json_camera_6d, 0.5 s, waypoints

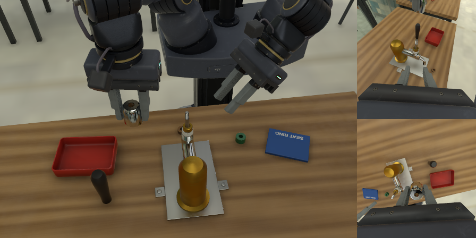R -82 -12 596, 3 69 73, -100 -4 8, 35. L 98 -38 696, -61 72 34, -41 -65 64, 34. Camera 658, -4 -68 -73
{"right": {"position": [-0.082, -0.012, 0.596], "rotation": [-0.084, 0.726, -0.683, -0.996, -0.040, 0.081], "gripper": 0.035}, "left": {"position": [0.098, -0.038, 0.696], "rotation": [-0.677, -0.246, -0.693, -0.413, -0.653, 0.635], "gripper": 0.034}}

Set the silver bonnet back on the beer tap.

{"right": {"position": [0.013, -0.031, 0.636], "rotation": [0.182, 0.713, -0.677, -0.983, 0.158, -0.098], "gripper": 0.025}, "left": {"position": [0.167, -0.011, 0.777], "rotation": [-0.708, -0.302, -0.639, -0.302, -0.688, 0.660], "gripper": 0.047}}
